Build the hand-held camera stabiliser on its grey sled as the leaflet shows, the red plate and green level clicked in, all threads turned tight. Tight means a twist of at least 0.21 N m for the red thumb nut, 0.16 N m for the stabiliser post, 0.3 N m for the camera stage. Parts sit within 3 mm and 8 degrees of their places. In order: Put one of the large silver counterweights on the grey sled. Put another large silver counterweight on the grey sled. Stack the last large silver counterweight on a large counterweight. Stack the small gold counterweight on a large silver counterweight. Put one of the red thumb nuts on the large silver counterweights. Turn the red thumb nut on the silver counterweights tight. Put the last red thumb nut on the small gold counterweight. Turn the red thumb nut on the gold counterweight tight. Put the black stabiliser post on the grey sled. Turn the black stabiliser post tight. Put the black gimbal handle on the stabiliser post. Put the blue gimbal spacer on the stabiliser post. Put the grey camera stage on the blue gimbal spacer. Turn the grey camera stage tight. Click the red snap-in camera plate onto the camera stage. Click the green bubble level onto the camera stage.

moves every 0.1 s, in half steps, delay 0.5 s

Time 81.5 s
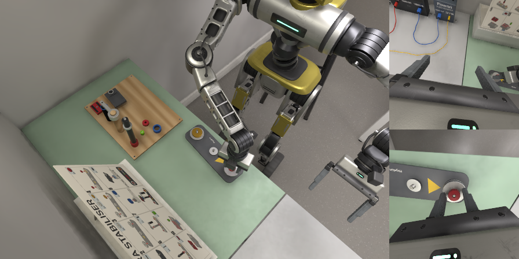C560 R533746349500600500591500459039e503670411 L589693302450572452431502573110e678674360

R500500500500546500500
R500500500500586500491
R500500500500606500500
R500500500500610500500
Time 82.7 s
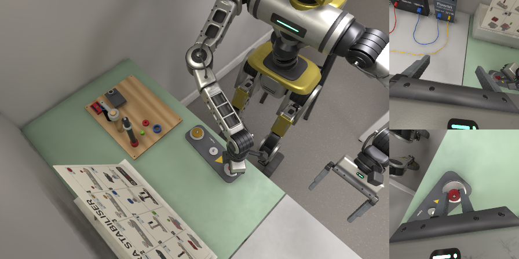C560 R533747349500600500485500401027e503673412 L589693302450572452431501573110e678674360

R499498502500610500500
R499498502500610500500
R500498500500610500500
R500498500500610500500
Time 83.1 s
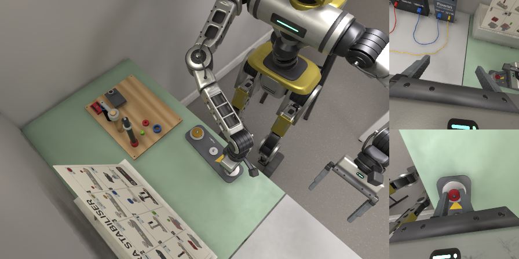C560 R533747349500600500418500443027e503674412 L589693302450572452431502573110e678674360

R500498500500610500500
R499498502500610500500e501514505
R500498500500610500500
R500498500500610500500
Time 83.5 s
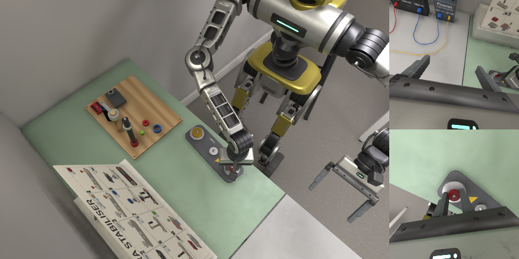C560 R533747349500600500402500522027e503676413 L589693302450572452431501573110e678674360

R500498500500610500500
R500498500500606500500
R500498500500590500500
R500498500500572500500
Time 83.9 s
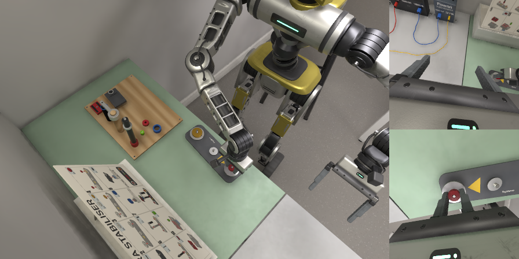C560 R533747349500600500450500586027e504679414 L589693302450572452431502573110e678674360

R500498500500550500500
R502498501500532500500
R502498501500520500500
R502498501500512500500
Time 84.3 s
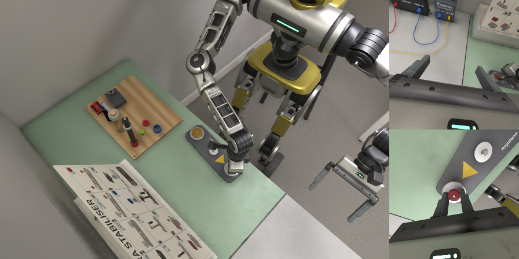C560 R533747349500600500521500598027e505681415 L589693302450572452431502573110e678674360

R500498500500508500500
hold
hold
R500498500500502500513
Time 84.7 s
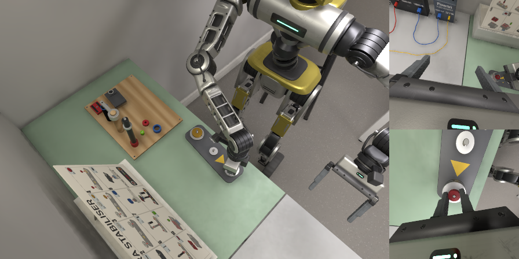C560 R533747349500600500547500588026e505682415 L589693302450572452431501573110e678674360

hold
hold
hold
hold
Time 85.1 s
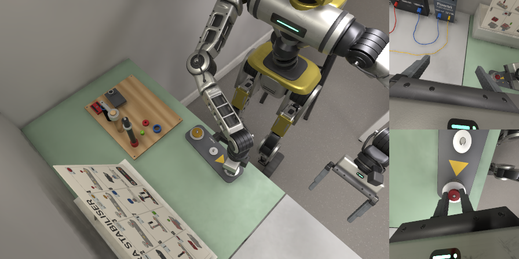C560 R533747349500600500549500587026e505682415 L589693302450572452431501573110e678674360

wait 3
R500502500
hold
R500502500
hold
hold
R499474502
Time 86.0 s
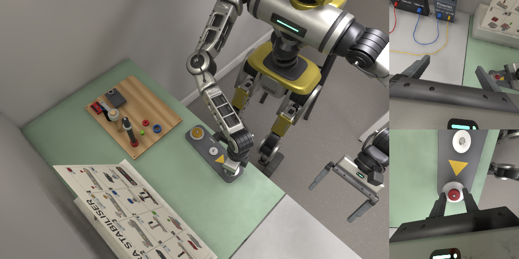C560 R533746349500600500550500587039e505682415 L589693302450572452431502573110e678674360

R494448506500496500503
R475446516500476500500
R451458529500454500500
R423474546500434500500
R403486560501420498500
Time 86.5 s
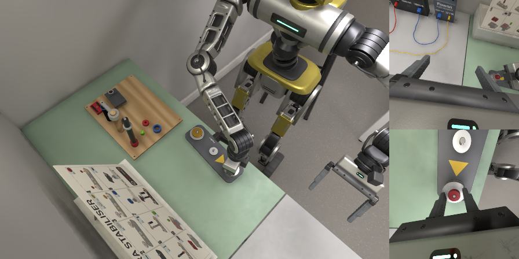C560 R533746349500600500550500587039e505681415 L589693302450572452431502573110e678674360

R396496565503414499500
R397498563502412501500
R398500561500412500500
R397500563500412500500
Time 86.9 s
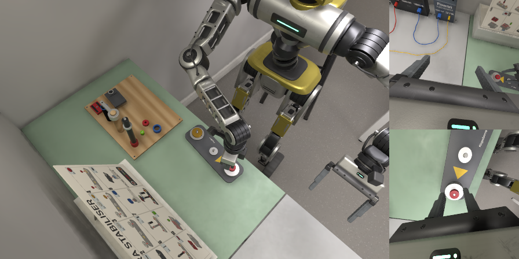C560 R526736354500600499528501596042e493677421 L589693302450572452431501573110e678674360

R397502563500410500500
R398502561500410500500
R397500563502412501500
R397500563502412501500
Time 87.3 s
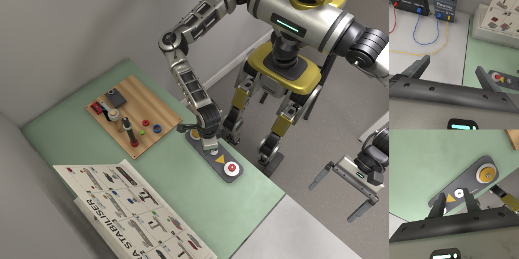C560 R504735368500600500465500594042e477673437 L589693302450572452431501573110e678674360

R396502565500412500500
R397504563500412500500
R408512556500414500500
R426520545500424500500
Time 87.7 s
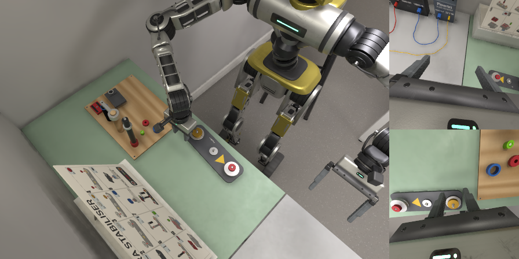C560 R481735381500600499414500552042e468668454 L589693302450572452431501573110e678674360

R453526530500452500500
R475526516
R490522506
R497514501
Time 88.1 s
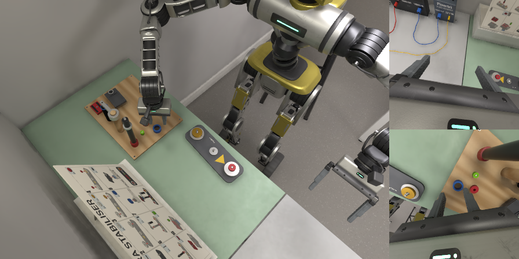C560 R459735395500600500401500489042e465665466 L589693302450572452431501573110e678674360

R500508500
R500504500
hold
hold
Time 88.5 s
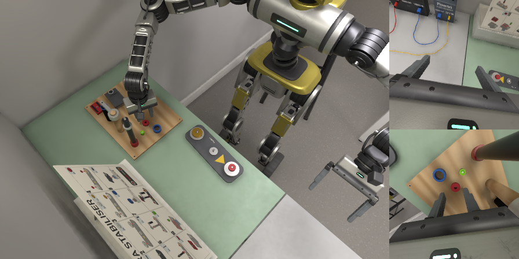C560 R450741401501600500408500461042e465667469 L589693302450572452431502573110e678674360

R501524498
R499544497
R499546497
R498536499
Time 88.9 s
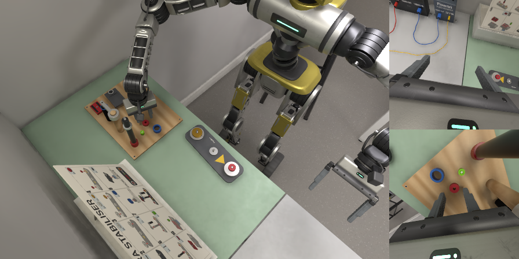C560 R450742401500600500408500462042e466667468 L589693302450572452431502573110e678674360

R500520500
hold
hold
R500500500500500500491
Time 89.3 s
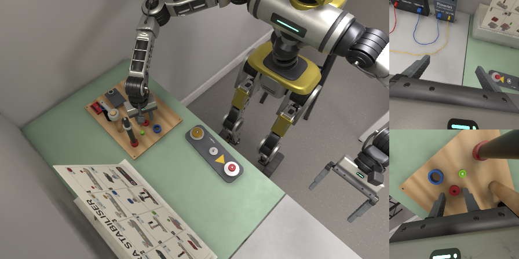C560 R450748400500600500408500462042e467670466 L589693302450572452431502573110e678674360

hold
R500500500500500500491
hold
R500500500500500500491
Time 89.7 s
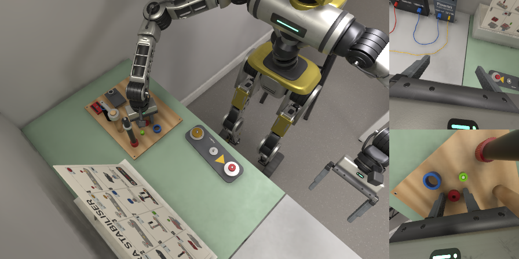C560 R450752400500600500408500462042e467672466 L589693302450572452431502573110e678674360

hold
hold
hold
R503478499
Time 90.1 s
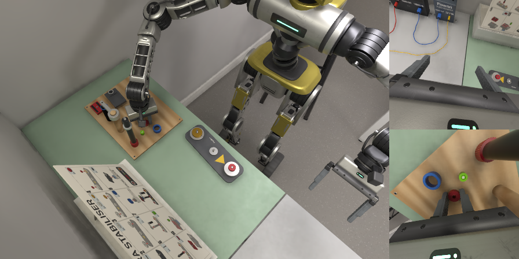C560 R450752400500600500408500462027e467672466 L589693302450572452431502573110e678674360

R505458499500494500500
R515454495500468500500
R527464490500438500500
R541472484500420500500
R550476480500412500500
R562480476500410500500
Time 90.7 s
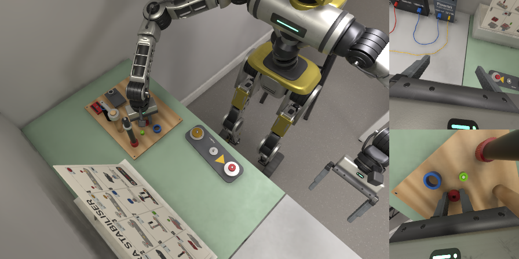C560 R450749400500600500408500461026e466670467 L589693302450572452431502573110e678674360

R569484473500410500500
R568488474502410501500
R561492478500410500500
R557492477501410498500
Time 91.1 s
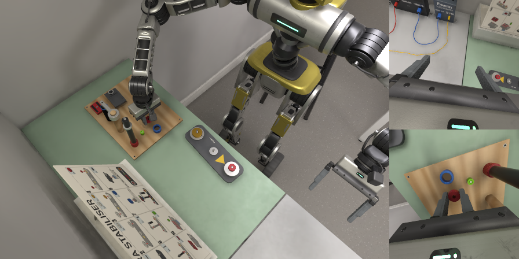C560 R457741398500600500436500423026e466667467 L589693302450572452431502573110e678674360

R557492477501412498500
R564492477500412500500
R569494475500410500500e508492461
R568498474500410500500e510494458
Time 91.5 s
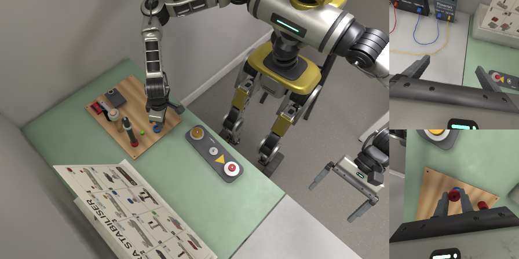C560 R471738392499600500499500400026e466666462 L589693302450572452431502573110e678674360

R562502476500410500500e512496459
R553510480500414500500
R544512484498422499500
R531516490500452500500
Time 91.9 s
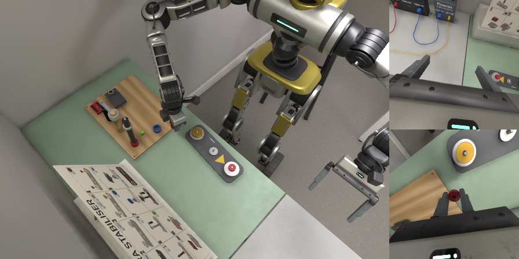C560 R484737387500600500561500421026e467665454 L589693302450572452431502573110e678674360

R519516495
R509512496500498500500
R505510499
R503506499
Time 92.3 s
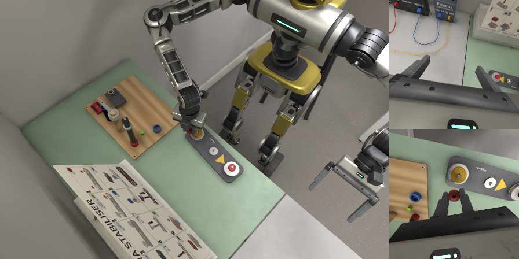C560 R497738382500600500597500475026e470665446 L589693302450572452431502573110e678674360

hold
R500500500
hold
hold
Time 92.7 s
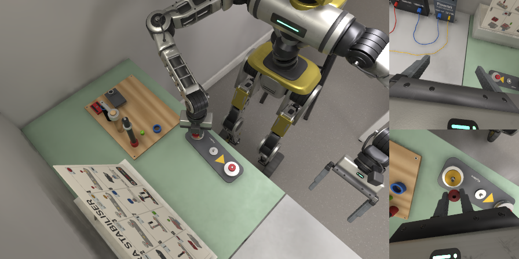C560 R501741381500600500599500490026e471667444 L589693302450572452431502573110e678674360

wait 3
R503504515
R504506530
R503506532
R502504524
R503502515
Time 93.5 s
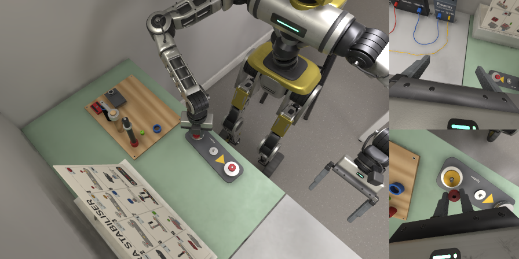C560 R501741381500600500599500489026e472667444 L589693302450572452431502573110e678674360

R502500508
R500500504
R499502502
R500508500
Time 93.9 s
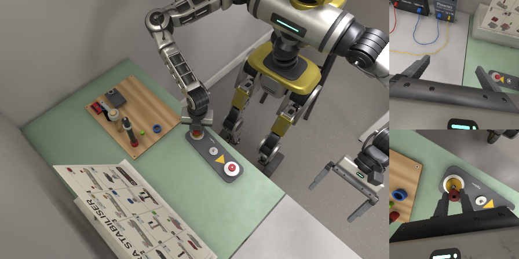C560 R502742387500600500599500489026e470667448 L589693302450572452431502573110e678674360

R500512500
R500508500
hold
hold
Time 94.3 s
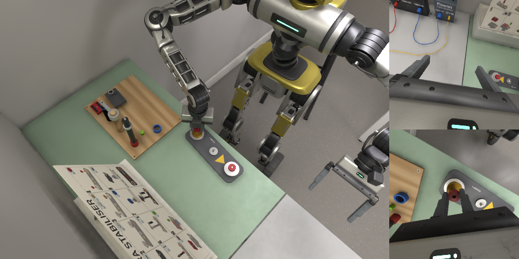C560 R502743388500600500599500489026e469667450 L589693302450572452431501573110e678674360

R502508501
R502514501
R500512500
hold
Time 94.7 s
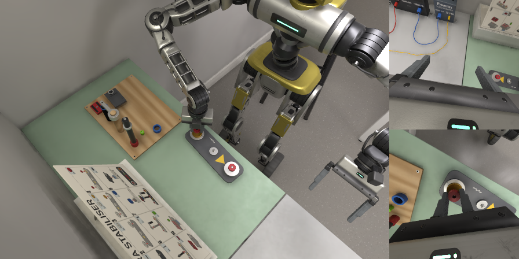C560 R502744388500600500599500489026e470668449 L589693302450572452431502573110e678674360

hold
R500502500500546500500
R500502500500592500500
R500502500500610500500
R500502500500612500500
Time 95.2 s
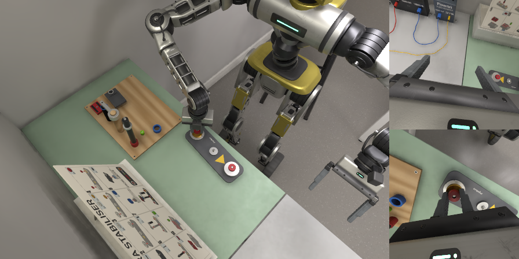C560 R502746388500600500599500489026e470669449 L589693302450572452431502573110e678674360

R500502500500612500500
R500502500500612500500
R500502500500612500500
R498502499500610500500
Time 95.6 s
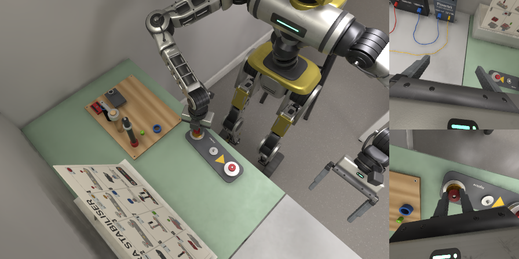C560 R502746388500600500586500449026e470671450 L589693302450572452431502573110e678674360

R498502499500610500500
R498502499500612500500
R498502499500612500500
R498502499500610500500
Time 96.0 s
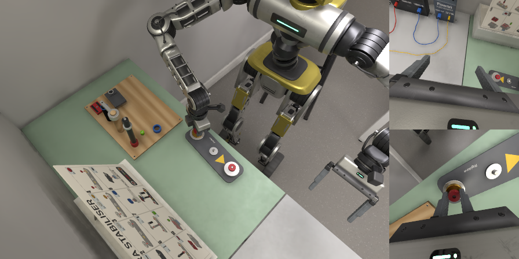C560 R502746388500600500520500402026e471675451 L589693302450572452431501573110e678674360

R498502499500610500500
R499502502500610500500
R499502502500610500500
R499502502500612500500
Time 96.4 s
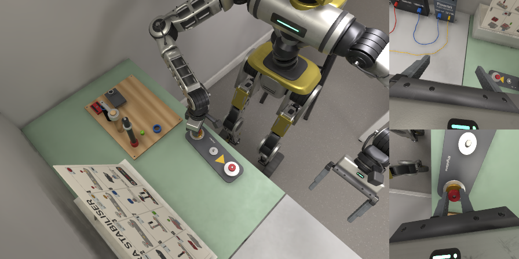C560 R502746388500600500441500419026e473679453 L589693302450572452431501573110e678674360

R499502502500612500500
R499502502500610500500
R499502502500610500500
R499502502500610500500
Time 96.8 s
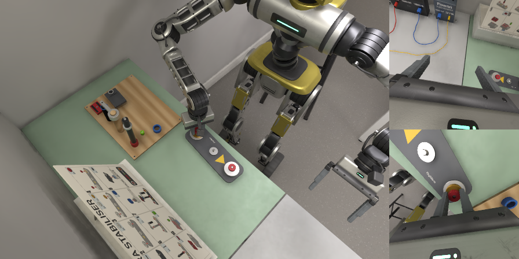C560 R502746388500600500401500488026e475684454 L589693302450572452431501573110e678674360

R499500502500610500500
R499500502500610500500
R500500500500610500500
R502500501500604500500
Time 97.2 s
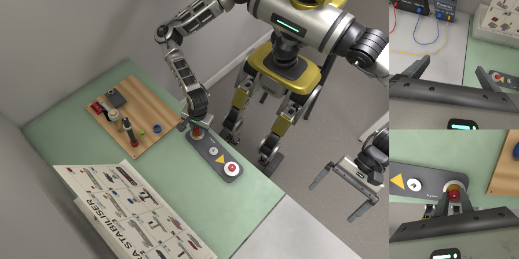C560 R502746388500600500424500565026e477689456 L589693302450572452431501573110e678674360

R500500500500574500500
R500500500500538500500
R500500500500514500500
hold
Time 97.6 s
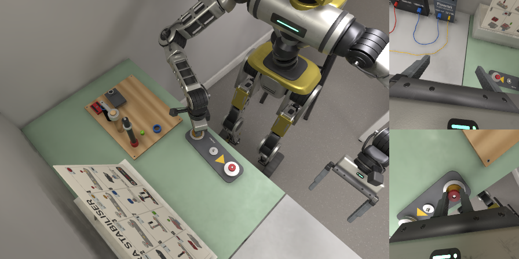C560 R502746388500600500496500600026e481694457 L589693302450572452431501573110e678674360

hold
R500500500500500500513
hold
hold
